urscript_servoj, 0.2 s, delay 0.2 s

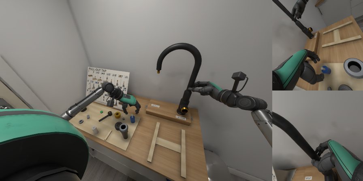R joints 46 19 -32 87 59 -44 54, 630 23 1034, 5 91 -40, 100 -5 1, 19, tips 22 31 123, 24 65 125, 7 64 124, -10 43 56, -22 42 51. L joints -2 54 9 118 78 -74 -33, 412 295 898, 0 0 -100, -64 77 0, 46, tips 15 -16 124, 24 -77 126, 6 -77 126, -10 -40 66, -22 -39 60. Torso joints 270. Base. Head 32 31. Camera 119 48 1340, 67 46 -59, 53 -84 -5
servoj([0.8084, 0.3391, -0.5600, 1.5239, 1.0290, -0.7647, 0.9386]) # right
rq_move(205) # right
set_thumb([0.022, 0.031, 0.123]) # right
set_index([0.024, 0.065, 0.125]) # right
set_middle([0.007, 0.064, 0.124]) # right
set_ring([-0.010, 0.043, 0.056]) # right
set_little([-0.022, 0.042, 0.051]) # right
servoj([-0.0307, 0.9432, 0.1558, 2.0523, 1.3533, -1.2939, -0.5695]) # left
rq_move(133) # left
set_thumb([0.015, -0.016, 0.124]) # left
set_index([0.024, -0.077, 0.126]) # left
set_middle([0.006, -0.077, 0.126]) # left
set_ring([-0.010, -0.040, 0.066]) # left
set_little([-0.022, -0.039, 0.060]) # left
set_torso([0.270])
set_base([0.000, 0.000, 0.0000])
set_head([0.5662, 0.5471])

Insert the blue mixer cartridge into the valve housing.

servoj([0.8165, 0.3367, -0.5586, 1.5290, 1.0242, -0.7723, 0.9515]) # right
rq_move(244) # right
set_thumb([0.021, 0.065, 0.108]) # right
set_index([0.021, 0.046, 0.118]) # right
set_middle([0.006, 0.047, 0.117]) # right
set_little([-0.021, 0.042, 0.051]) # right
servoj([-0.0351, 0.9421, 0.1584, 2.0526, 1.3533, -1.2927, -0.5719]) # left
set_thumb([0.015, -0.017, 0.125]) # left
set_index([0.024, -0.078, 0.126]) # left
set_little([-0.021, -0.039, 0.060]) # left
set_base([0.000, 0.000, 0.0004])
